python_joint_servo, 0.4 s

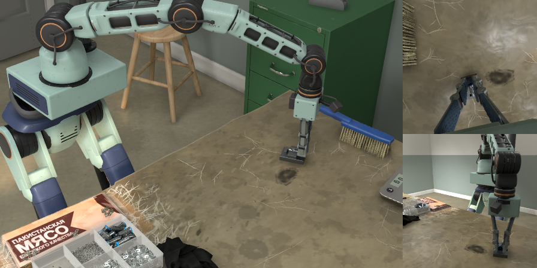R joints -35 72 5 43 -5 65 13, 578 412 43, 0 0 -100, 44 -90 0, 15. Torso joints 347. Camera 1493 -894 1144, -59 58 -56, 70 72 1
arm.servo_j([-0.618, 1.260, 0.079, 0.747, -0.088, 1.135, 0.226])
arm.gripper.move(0.015)
torso.move(0.347)

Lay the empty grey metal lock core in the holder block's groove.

arm.servo_j([-0.618, 1.268, 0.078, 0.742, -0.088, 1.131, 0.226])
arm.gripper.move(0.008)
